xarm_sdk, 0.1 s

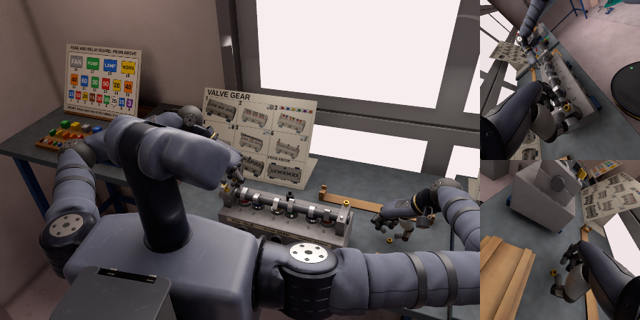R 490 -416 24, 0 0 -100, 40 92 0, 12, tips 17 28 106, 17 66 108, 6 43 74, -10 40 66, -21 39 59. L 474 39 164, 0 0 -100, 18 98 0, 5, tips 17 -32 106, 18 -62 108, 6 -43 74, -10 -40 66, -22 -39 60. Base. Camera -350 -263 874, 78 25 -58, 25 -97 -8
right.set_servo_cartesian([490.5, -415.6, 23.5, -179.9, 0.0, 156.6])
right.set_gripper_position(105)
right.move_thumb(17.5, 27.7, 106.3)
right.move_index(17.3, 66.1, 107.7)
right.move_middle(6.2, 43.2, 74.1)
right.move_ring(-9.7, 40.0, 65.8)
right.move_little(-21.3, 39.2, 59.3)
left.set_servo_cartesian([474.1, 39.2, 163.7, -180.0, 0.2, 169.9])
left.set_gripper_position(46)
left.move_thumb(17.3, -32.2, 106.4)
left.move_index(18.0, -61.5, 108.3)
left.move_middle(6.4, -43.3, 74.0)
left.move_ring(-9.8, -40.5, 65.8)
left.move_little(-21.6, -39.3, 59.7)
base.move(0.0, 0.0, 0.0)

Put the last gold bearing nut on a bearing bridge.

right.set_servo_cartesian([491.7, -416.6, 4.8, -179.9, 0.1, 158.2])
right.set_gripper_position(107)
right.move_thumb(17.5, 27.5, 106.4)
right.move_index(17.0, 66.0, 107.7)
right.move_middle(6.1, 43.3, 74.3)
right.move_ring(-9.8, 40.2, 65.6)
right.move_little(-21.1, 39.5, 59.4)
left.set_servo_cartesian([474.3, 39.0, 163.5, -180.0, 0.2, 169.9])
left.set_gripper_position(47)
left.move_thumb(17.3, -32.0, 106.6)
left.move_index(18.0, -61.2, 108.3)
left.move_middle(6.4, -43.4, 74.2)
left.move_ring(-9.8, -40.5, 65.9)
left.move_little(-21.4, -39.3, 59.7)
